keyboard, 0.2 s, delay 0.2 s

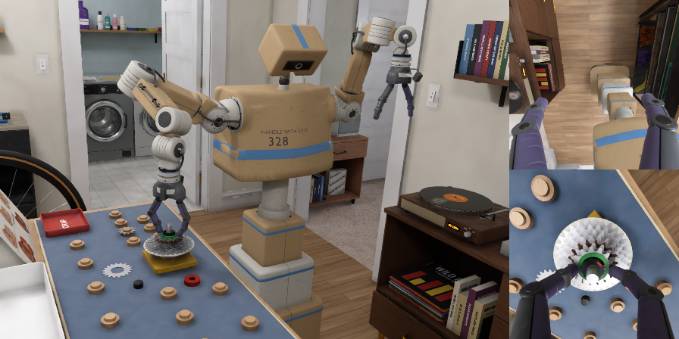R -210 570 1217, 0 100 0, 96 0 -28, 42, tips 0 -30 146, 0 29 147. L 453 266 1494, 0 100 0, -87 0 -50, 126, tips 0 75 146, 0 -74 147. Base. Camera 1540, 1 30 95, 100 -5 0

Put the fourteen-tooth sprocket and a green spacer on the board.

R> a4 r20 s1 x15 thumb 0 1 -1 index 0 -1 0
